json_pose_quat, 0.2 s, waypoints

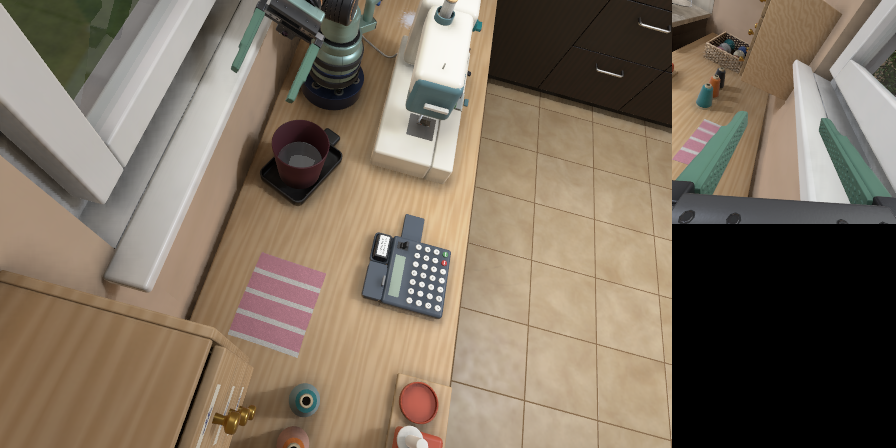R 247 -311 419, 60 -76 -26, -65 -65 39, 80. Camera 652 -491 908, -28 28 -92, 51 85 11
{"arm": {"position": [0.247, -0.311, 0.419], "rotation": [0.372, 0.770, -0.190, 0.482], "gripper": 0.080}}

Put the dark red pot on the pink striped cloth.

{"arm": {"gripper": 0.071}}
